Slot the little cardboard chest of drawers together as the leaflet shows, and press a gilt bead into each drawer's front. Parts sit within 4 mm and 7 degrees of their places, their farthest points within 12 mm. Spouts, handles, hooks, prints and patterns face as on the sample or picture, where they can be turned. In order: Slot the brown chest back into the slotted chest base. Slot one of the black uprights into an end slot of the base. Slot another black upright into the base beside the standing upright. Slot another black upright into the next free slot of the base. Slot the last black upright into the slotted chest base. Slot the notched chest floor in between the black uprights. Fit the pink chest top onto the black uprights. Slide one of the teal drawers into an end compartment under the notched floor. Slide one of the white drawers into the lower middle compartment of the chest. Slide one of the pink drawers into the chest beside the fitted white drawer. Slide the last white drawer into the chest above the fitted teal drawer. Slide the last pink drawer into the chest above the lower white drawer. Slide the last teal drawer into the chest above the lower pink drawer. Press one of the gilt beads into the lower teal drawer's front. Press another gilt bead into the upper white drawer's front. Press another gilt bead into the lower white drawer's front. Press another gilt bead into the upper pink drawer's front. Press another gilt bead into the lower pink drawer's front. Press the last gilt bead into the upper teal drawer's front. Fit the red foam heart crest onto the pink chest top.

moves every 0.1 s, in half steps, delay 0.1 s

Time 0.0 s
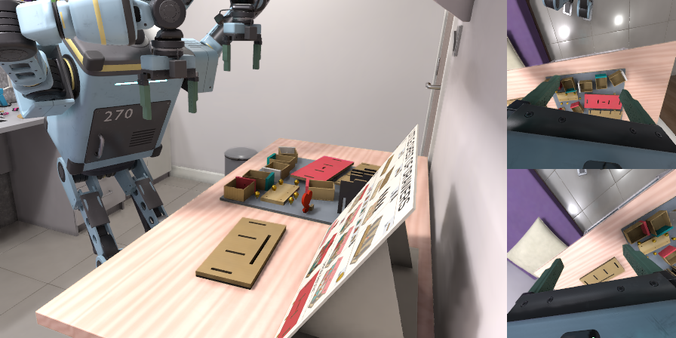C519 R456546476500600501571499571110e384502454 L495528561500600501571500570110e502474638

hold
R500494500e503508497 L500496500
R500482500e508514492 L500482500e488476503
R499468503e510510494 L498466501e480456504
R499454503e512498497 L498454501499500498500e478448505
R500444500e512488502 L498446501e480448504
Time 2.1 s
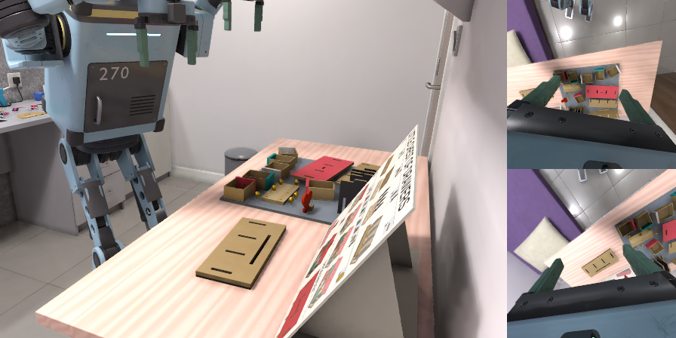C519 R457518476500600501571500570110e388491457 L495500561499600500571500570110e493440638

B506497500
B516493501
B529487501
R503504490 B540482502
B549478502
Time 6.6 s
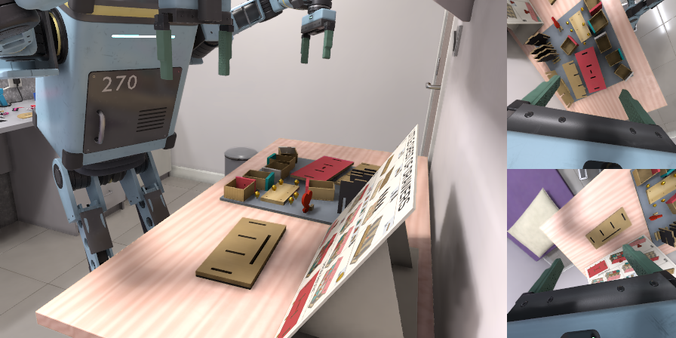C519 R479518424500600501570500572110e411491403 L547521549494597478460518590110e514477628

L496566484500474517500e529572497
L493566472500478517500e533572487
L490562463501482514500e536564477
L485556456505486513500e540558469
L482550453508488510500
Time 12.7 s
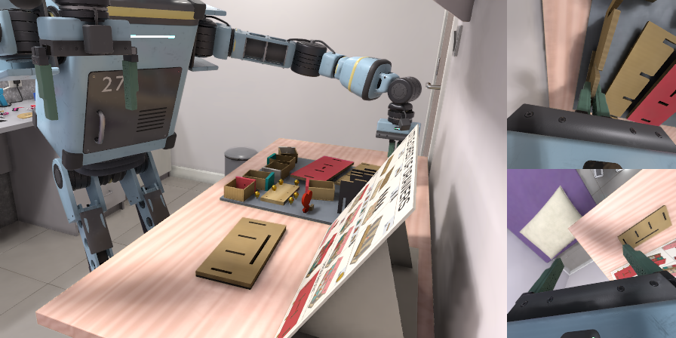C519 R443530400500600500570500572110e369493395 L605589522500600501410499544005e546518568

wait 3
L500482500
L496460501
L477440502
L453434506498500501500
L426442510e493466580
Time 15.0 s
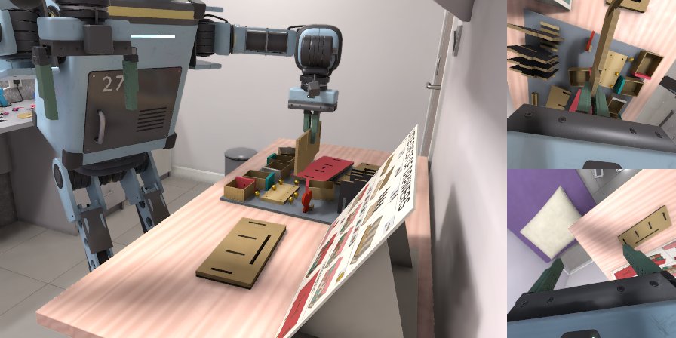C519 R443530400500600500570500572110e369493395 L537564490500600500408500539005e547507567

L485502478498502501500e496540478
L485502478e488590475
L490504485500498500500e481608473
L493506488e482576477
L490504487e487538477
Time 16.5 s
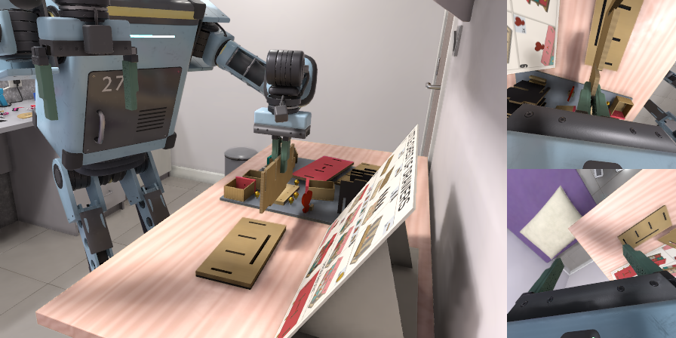C519 R443530400500600500570500572110e369493395 L517571454500600500407500536005e528539527

L468530403
L473536410497498499500
L480540426
L489540457
L498534484
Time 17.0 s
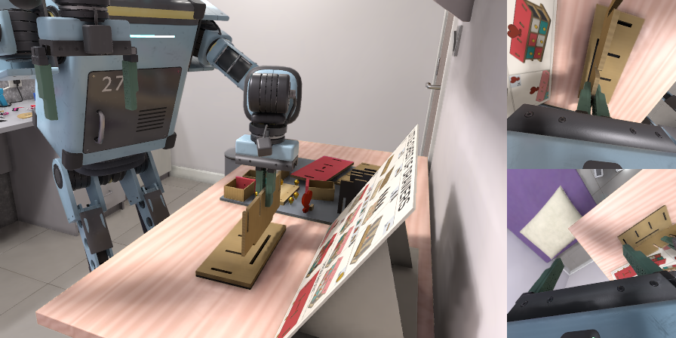C519 R443530400500600500570500572110e369493395 L509581431500600501406499534005e512535507

L503520497
hold
hold
L500500500
L500502500
L497508497
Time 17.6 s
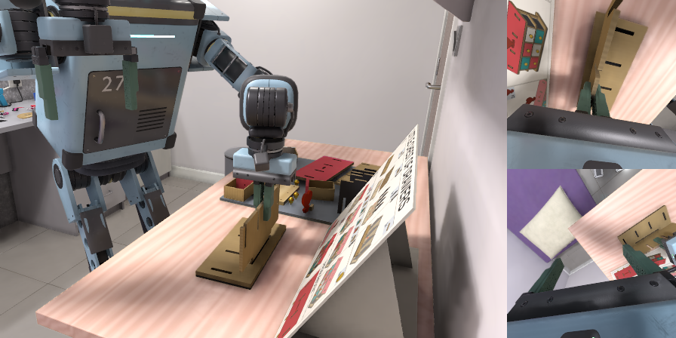C519 R443530400500600500570500572110e369493395 L508585428500600500406500534005e510536505

L495514493
L496518495
L499518498
L500520500
L500526500500500500500
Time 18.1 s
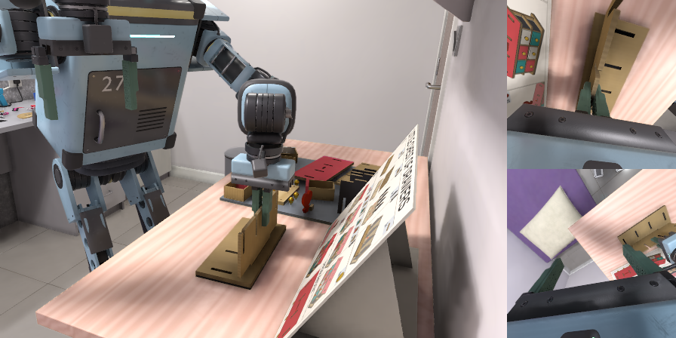C519 R443530400500600500570500572110e369493395 L508588427500600499406500534005e508537505

hold
hold
hold
hold
L499514496e499496496
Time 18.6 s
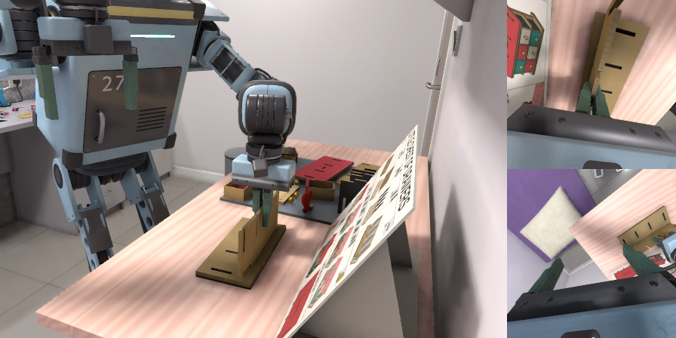C519 R443530401500600500570500572110e369493395 L508588428500600498406501535005e508537505

L499508496
L499506496
L499506496
L498506501
L500506504
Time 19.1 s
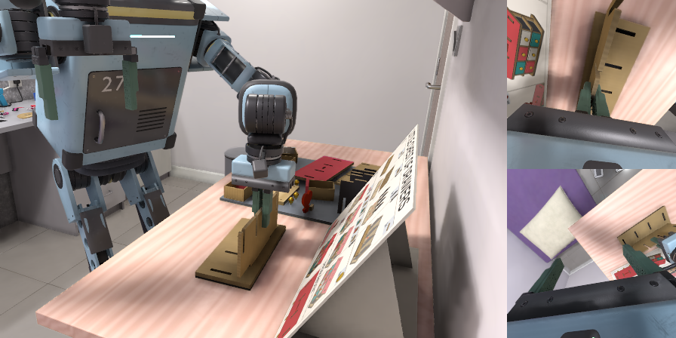C519 R443530400500600500570500572110e369493395 L508588427500600499406500534005e509537505

L501508504
hold
L501510502
L498510501
L498512501
L501516502
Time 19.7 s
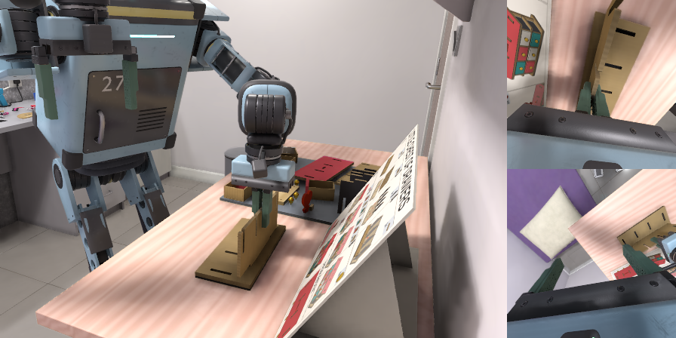C519 R443530400500600500570500572110e369493395 L508588427500600498406501535005e509537505

L501526502
L501534502
L501536502
hold
hold
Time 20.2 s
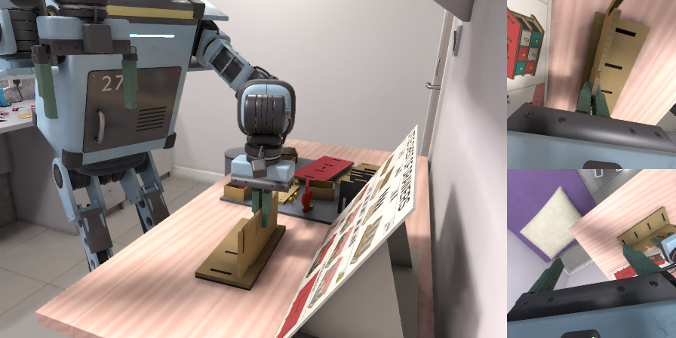C519 R443530401500600500570500572110e369493395 L508588427500600498406501535005e508536505

hold
hold
L499522503
L501510502
L500506500
L501506497
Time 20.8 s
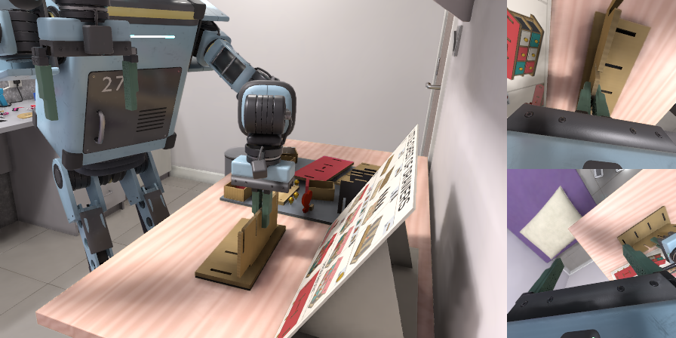C519 R443530400500600500570500572110e369493395 L508589427500600498406500535005e509537505

L499506503
L499506509
L501508508
L504508505
L502510499
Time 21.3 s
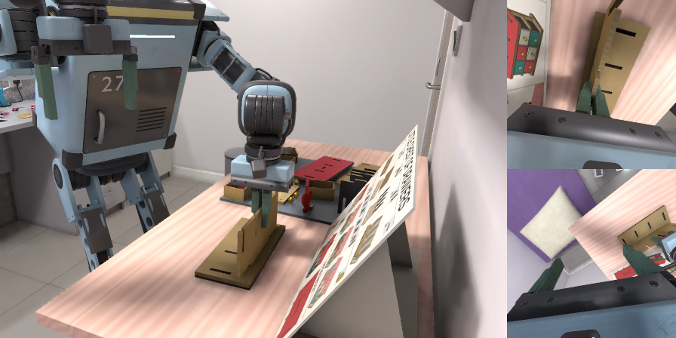C519 R443530400500600500570500572110e369493395 L508589427500600498406501535005e509537505

L499510496
L499512498
L500516500
L501524502
L501534502
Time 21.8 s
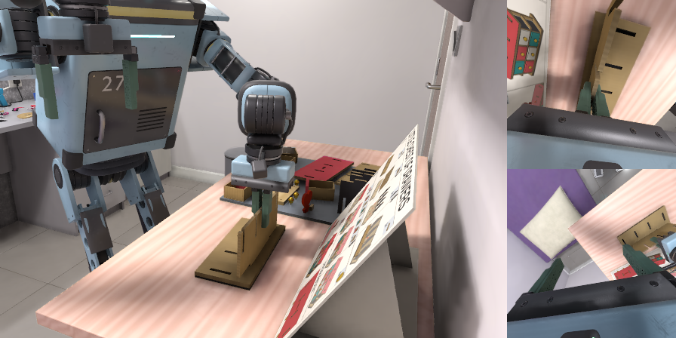C519 R443530400500600500570500572110e369493395 L508589427500600499406500535005e508537505

hold
hold
hold
hold
hold
R513518499503500497460 L500528500
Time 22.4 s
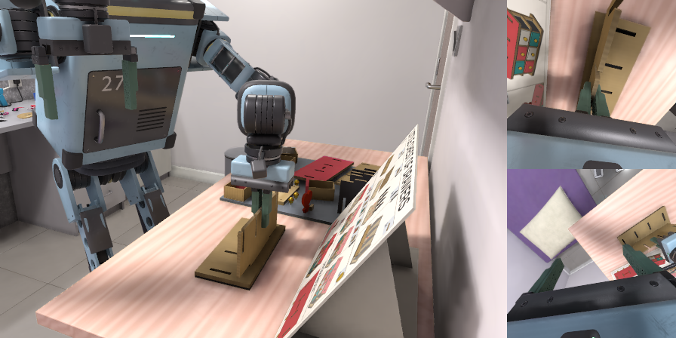C519 R443530401500600500570500572110e369493395 L508589427500600498406501535005e508537505

R527538504508502493460 L500520500
R542562509511502489460 L500512500
R555578515514504486460 L500506500
R561590519517504483460
R562592521517504483460e521542498
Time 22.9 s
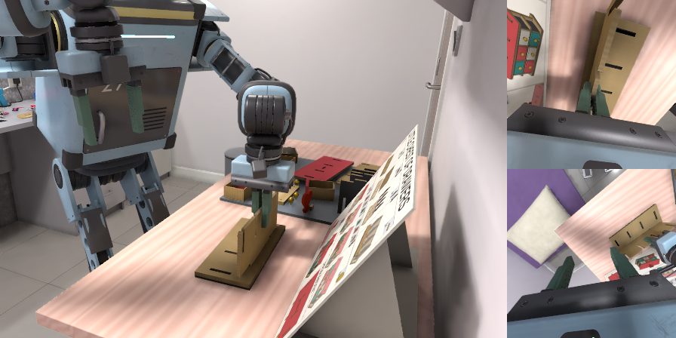C519 R451542403508599508571489570060e372499394 L508589427500600499406500534005e509537505

R560592521516504481461e522542500 L500504500
R562592521516504481500
R561592519516504481500
R562592521516504481500
R562592521516504481500
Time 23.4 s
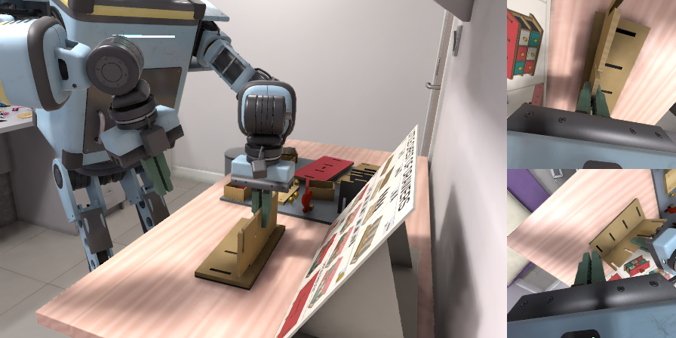C519 R468566409524594523570467564003e378512394 L508589427500600499406500534005e508537505

R561590519516504481500
R559588520514502482500
R555582519514502482500
R544564515512504487500e528542517
R529542508507502491500
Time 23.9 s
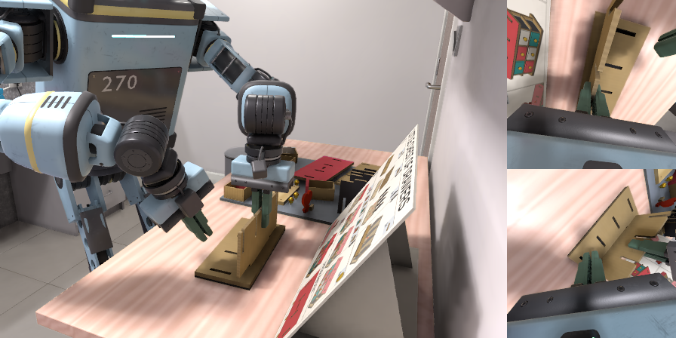C519 R484589415540585535564447556003e387529398 L508589427500600499406500534005e508537505

R514520503
hold
hold
hold
R502512499500502500500
R502524499
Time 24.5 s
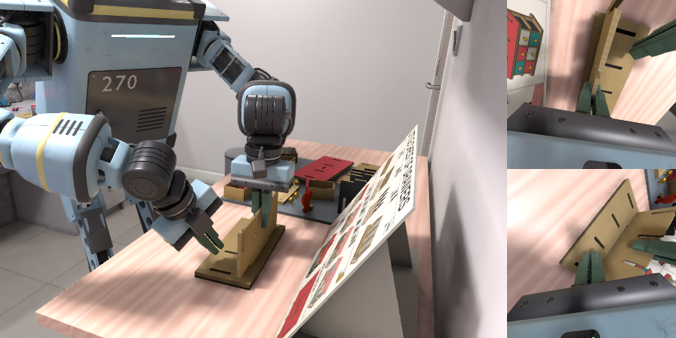C519 R487595416544582537562443553003e389532400 L508589427500600499406500534005e508537505

R501528502
R501524502502500499500
R500522500
R499518498
R499518498 L501502504500500500500
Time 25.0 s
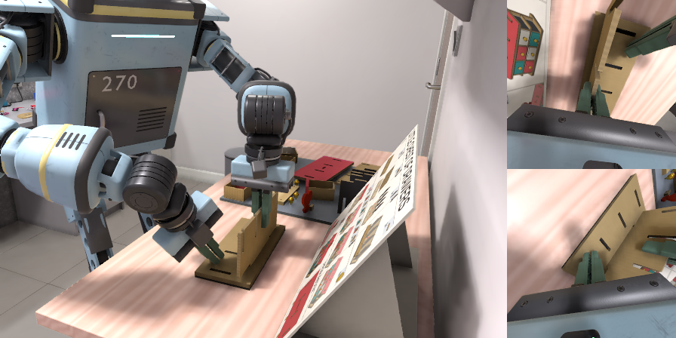C519 R488600416544581538562442552003e390535401 L508589427500600499406501534005e508537505

L502502506
L504500509
L504502509
L504502509
L504502509504500500500
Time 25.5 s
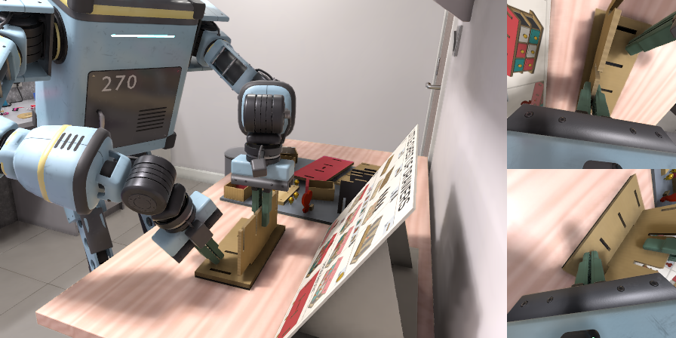C519 R488600416545581538562441552002e390536401 L508589429501600498406501534005e510538507

L505504507
L504506505
hold
hold
L503508503506500500500
L502510499508500499500
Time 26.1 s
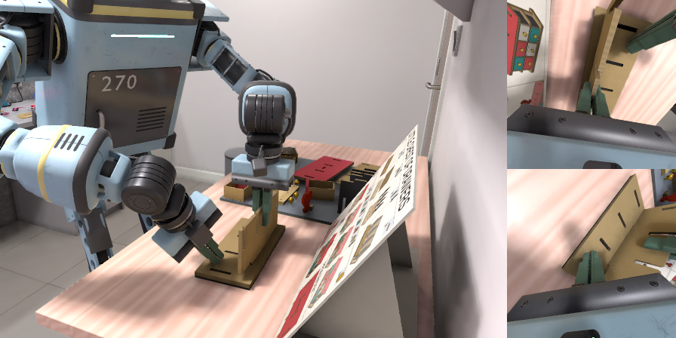C519 R488600416545581538562441552002e390536401 L508589429501600498406501535005e510539507

L501512497508500499500
L501514497
L501516497
L499518498
hold
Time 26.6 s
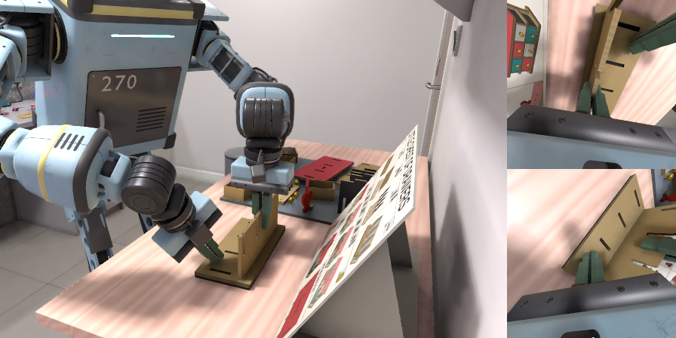C519 R488600416545581538562441552002e390536401 L508590429502600503406501535005e507537504

hold
hold
R502508499
R499498498
R493484492 L502510499
R483468483500500500523 L500504500
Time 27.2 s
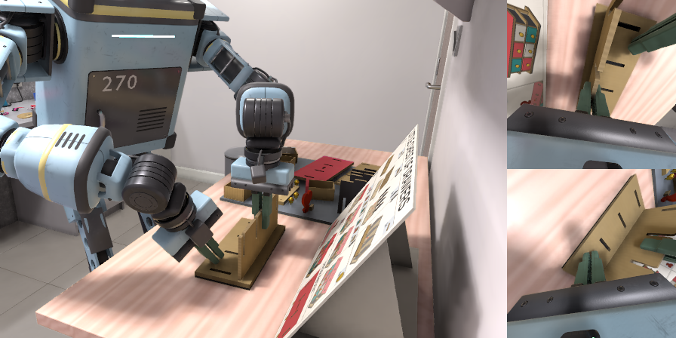C519 R487600416544581538563442552003e390535401 L508590429502600503406501535005e507537504

R464454469 L500502500
R445446457
R433444449 L499502498500500500500
R430444448
R433448449 L500502500
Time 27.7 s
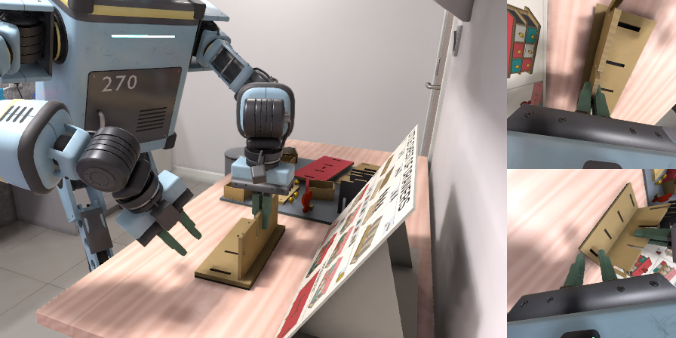C519 R474586406544582537563442552026e378529398 L508590428501600503406500535005e507537504

R439450455e447466495
R454464464
R470476478
R485492489
L500502500
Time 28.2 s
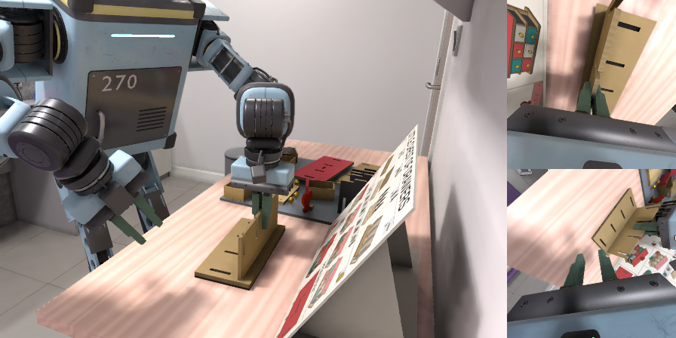C519 R462576396544582537562442552026e365522396 L508590428501600503406500535005e507537504

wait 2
R500500500
hold
L500494500
L500486500
L500482500e511488500
L500486500
